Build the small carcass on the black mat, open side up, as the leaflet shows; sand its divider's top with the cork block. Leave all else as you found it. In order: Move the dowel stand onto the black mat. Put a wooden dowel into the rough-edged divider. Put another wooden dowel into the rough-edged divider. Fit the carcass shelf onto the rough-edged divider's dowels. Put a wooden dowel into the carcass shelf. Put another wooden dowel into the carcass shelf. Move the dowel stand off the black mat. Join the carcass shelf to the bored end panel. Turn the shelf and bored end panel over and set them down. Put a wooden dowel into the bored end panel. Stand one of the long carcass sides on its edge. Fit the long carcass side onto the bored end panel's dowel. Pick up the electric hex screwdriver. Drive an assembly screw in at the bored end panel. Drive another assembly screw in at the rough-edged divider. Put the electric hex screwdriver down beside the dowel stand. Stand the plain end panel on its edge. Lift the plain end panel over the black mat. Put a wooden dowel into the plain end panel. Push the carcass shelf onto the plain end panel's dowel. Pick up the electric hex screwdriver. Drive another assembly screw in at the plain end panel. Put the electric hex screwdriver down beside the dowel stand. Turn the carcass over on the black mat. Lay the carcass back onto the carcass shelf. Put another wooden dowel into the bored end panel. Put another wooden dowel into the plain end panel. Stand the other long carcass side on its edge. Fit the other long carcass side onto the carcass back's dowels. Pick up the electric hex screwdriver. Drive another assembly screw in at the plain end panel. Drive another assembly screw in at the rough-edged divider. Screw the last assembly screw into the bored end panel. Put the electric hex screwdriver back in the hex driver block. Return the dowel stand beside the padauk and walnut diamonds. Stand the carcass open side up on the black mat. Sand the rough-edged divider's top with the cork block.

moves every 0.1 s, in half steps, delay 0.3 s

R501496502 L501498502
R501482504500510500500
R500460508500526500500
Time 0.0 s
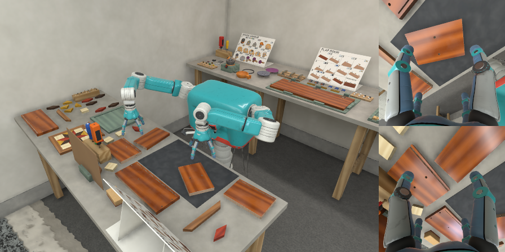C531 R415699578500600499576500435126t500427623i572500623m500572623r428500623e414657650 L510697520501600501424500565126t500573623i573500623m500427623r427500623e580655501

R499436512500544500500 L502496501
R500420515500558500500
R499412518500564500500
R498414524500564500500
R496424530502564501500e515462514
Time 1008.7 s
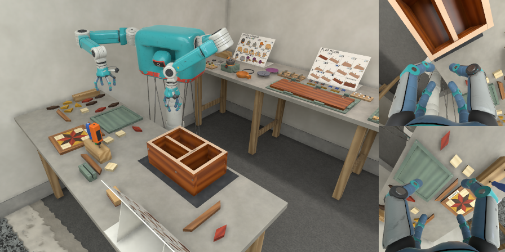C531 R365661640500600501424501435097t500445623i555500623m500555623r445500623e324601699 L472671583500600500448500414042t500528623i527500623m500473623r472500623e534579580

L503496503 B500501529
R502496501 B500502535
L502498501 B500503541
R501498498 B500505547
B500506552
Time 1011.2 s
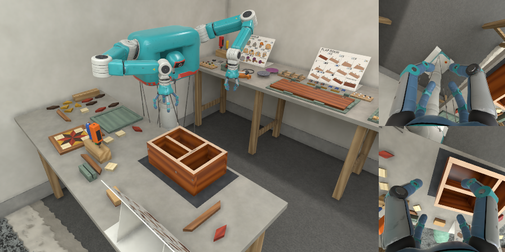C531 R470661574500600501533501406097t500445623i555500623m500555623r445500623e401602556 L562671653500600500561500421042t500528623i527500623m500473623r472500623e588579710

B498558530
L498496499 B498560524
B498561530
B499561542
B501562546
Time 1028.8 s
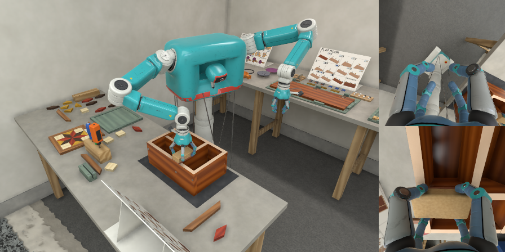C531 R488698514500600499600500498071t500457623i541500623m500541623r461500622e421617519 L615671574500600500544500410042t500528623i527500623m500473623r472500623e652579625

R467422475m505449470
R456426464m505449470
R452432461m505449470
R457442466m505449470
R467456475m505449470
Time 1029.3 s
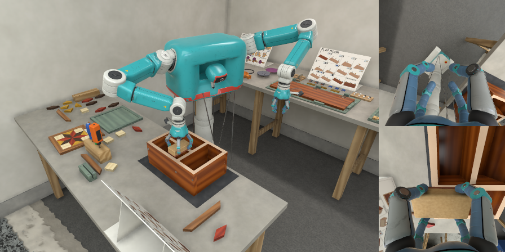C531 R481681509500600499600500498071t500457623i541500622m500541623r461500622e414604523 L615671574500600500544500410042t500528623i527500623m500473623r472500623e652579625

R483476487m505449470r546500477
R493490496m505449470
Rm505449470
R500498500m505449470
R498502499500502500500m505449470
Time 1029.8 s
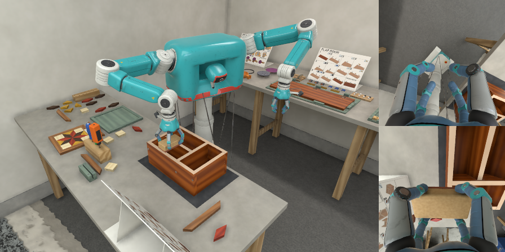C531 R474672503500600499600500498071t500457623i541500622m500541623r461500622e409598527 L615671574500600500544500410042t500528623i527500623m500473623r472500623e652579625

R477516494500516500500m505449470
R452532487500534500500m505449470
R426550481500550500500m506449470
R411560475500560500500m506449470
R406564473498564499500m506449470
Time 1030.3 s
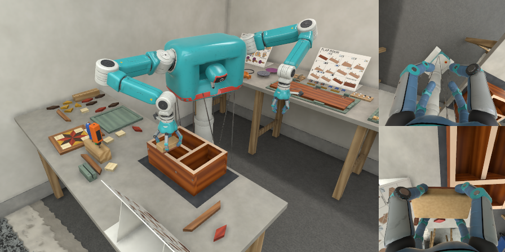C531 R469676501500600500599500485071t500457623i541500622m500541623r461500622e407598529 L615671574500600500544500410042t500528623i527500623m500473623r472500623e652579625

R408564474498566499500m506449470
R406564473499566502500m506449470
R408564472499566502500m506449470
R408566472500566500500m506449470
R408566474500564500500m506449470r546500478e501524498
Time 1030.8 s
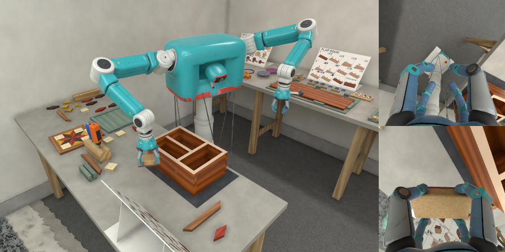C531 R444694493500600500573500431071t500457623i541500622m500541623r461500622e401599535 L615671574500600500544500410042t500528623i527500623m500473623r472500623e652579625

R406564473498564501500m506449470
R408564472498566501500m506449470
R411566475500566500500m506449470
R419568477500560500500m506449470
R448562484498536501500m506449470
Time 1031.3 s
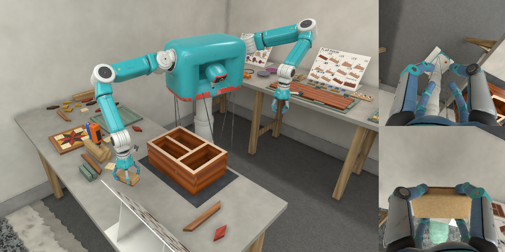C531 R419713485500600500518500402071t500457623i541500622m500541623r461500622e401608534 L615671574500600500544500410042t500528623i527500623m500473623r472500623e652579625

R477558494m506449470
R494548500m506449470
R499540502m506449470
R500528500500500500500m506449470
R500516500m506449470
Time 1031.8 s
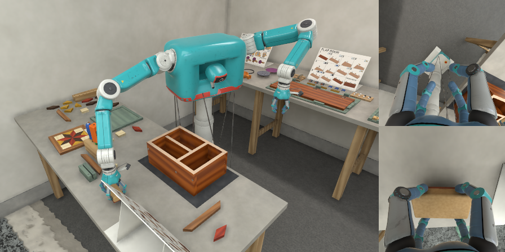C531 R407730482500600500489500401071t500457623i541500622m500541623r461500622e405625533 L615671574500600500544500410042t500528623i527500623m500473623r472500623e652579625

Rm506449470r545500478
R499506502m506449470
Rm506449470
Rm506449470
Rm506449470
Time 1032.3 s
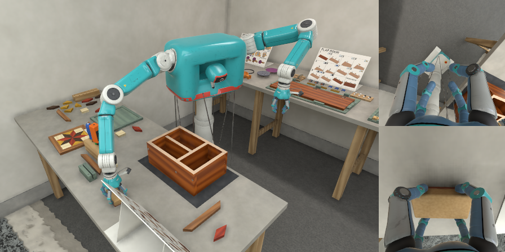C531 R407734482500600500489500401071t500457623i541500622m500541623r461500622e407629532 L616671574500600500544500410042t500528623i527500623m500473623r472500623e652579625

Rm506449470
Rt500527492i457500481m503457481r536500487
Rt500510499i484500497m502484497r513500498
Rt500499500i501500500m500501500r499500500
Rt500498500i502500500m500502500r498500500
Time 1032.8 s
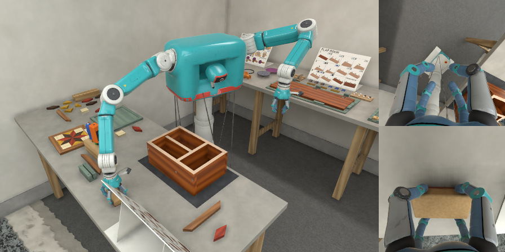C531 R407734482500600500489500401071t500457623i541500622m500541623r461500622e407629532 L615671574500600500544500410042t500528623i527500623m500473623r472500623e652579625

Rt500497500i502500500m500503500r498500500
Rt500497500i503500500m500503500r497500500
Rt500492500i509500500m500509500r489500500
Rt500491500i510500500m500510500r487500500
Rt500496500i507500500m500507500r492500500
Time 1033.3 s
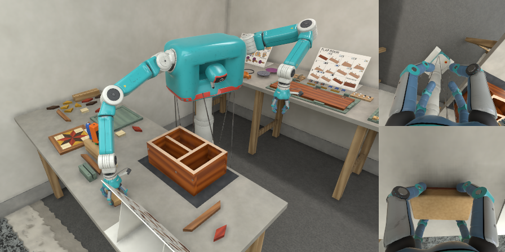C531 R407735482500600500489500401080t500452623i545500623m500546623r457500623e407629532 L615671574500600500544500410042t500528623i527500623m500473623r472500623e652579625

Ri502500500m500502500
Rt500502500r501500500
hold
Rm500499500
hold
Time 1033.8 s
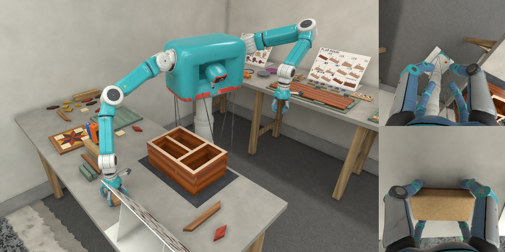C531 R407735482500600500489500401094t500446623i553500623m500554623r446500623e407629532 L615671574500600500544500410042t500528623i527500623m500473623r472500623e652579625

hold
R500466500
R504432501
R517408506e474414504
R537400516500498500500
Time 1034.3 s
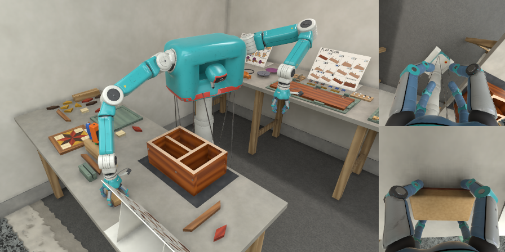C531 R407732482500600500489500401092t500447623i553500623m500553623r447500623e406627533 L615671574500600500544500410042t500528623i527500623m500473623r472500623e652579625

R566410525
R588430533502496501500
R598438536
R598440536501496498500
R600440536501496498500
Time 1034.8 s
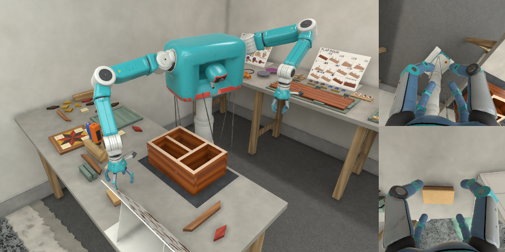C531 R421709487499600499491499400092t500447623i553500623m500553623r447500623e401605535 L615671574500600500544500410042t500528623i527500623m500473623r472500623e652579625

R600438536500496500500
R599440534500496500500
R599440534502496499500
R600440536502496499500
R600440536500496500500
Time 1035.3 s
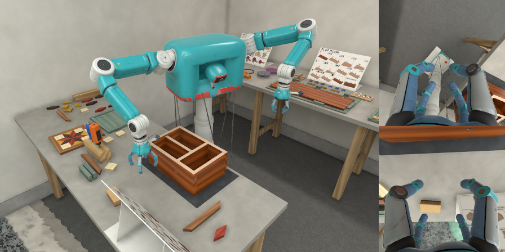C531 R448693496499600499495499400092t500447623i553500623m500553623r447500623e401599535 L615671574500600500544500410042t500528623i527500623m500473623r472500623e652579625

R598440536500496500500e536500464
R598440536500496500500
R600438536500496500500
R600440536502496501500
R598440536502496501500
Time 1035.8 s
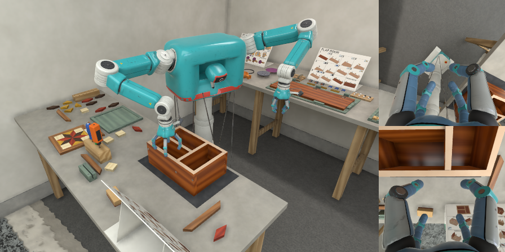C531 R476676506500600499498499400092t500447623i553500623m500553623r447500623e410599526 L615671574500600500544500410042t500528623i527500623m500473623r472500623e652578625

R596440535501496498500
R583448530500496500500
R562460522
R531478514
R509492506
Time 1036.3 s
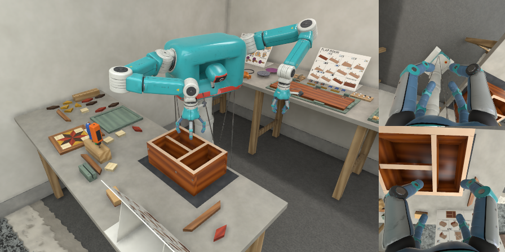C531 R502661515499600500502500400092t500447623i553500623m500553623r447500623e430601514 L615671574500600500544500410042t500528623i527500623m500473623r472500623e652579625

R499498502
hold
hold
hold
hold
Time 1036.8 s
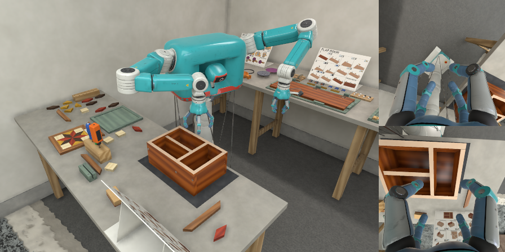C531 R506658517499600500502500400092t500447623i553500623m500553623r447500623e435601512 L615671574500600500544500410042t500528623i527500623m500473623r472500623e652579625

hold
hold
hold
hold
hold
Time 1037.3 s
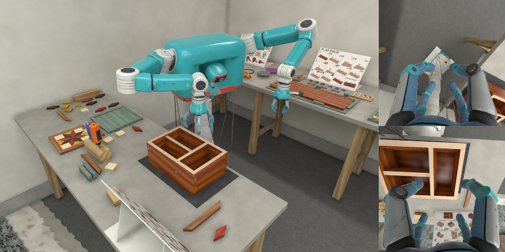C531 R506658517499600500502500400092t500447623i553500623m500553623r447500623e435601512 L615671574500600500544500410042t500528623i527500623m500473623r472500623e652579625

hold
hold
hold
hold
hold
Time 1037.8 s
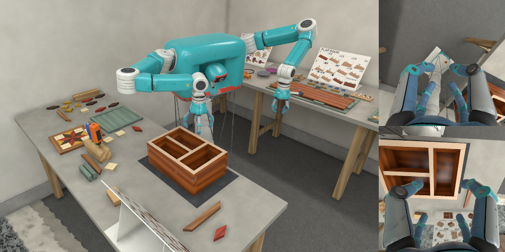C531 R506658517499600500502500400092t500447623i553500623m500553623r447500623e434601512 L615671574500600500544500410042t500528623i527500623m500473623r472500623e652579625

done
